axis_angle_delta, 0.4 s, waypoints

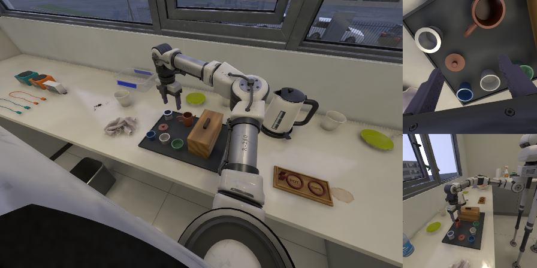R 684 420 167, 0 0 -100, -12 -99 0, 74. Base. Camera 240 35 600, 59 30 -75, 45 -89 0

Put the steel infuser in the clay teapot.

position: 3.4 7.4 -7.5; rotation: 0.14 -0.35 -0.93 1.4
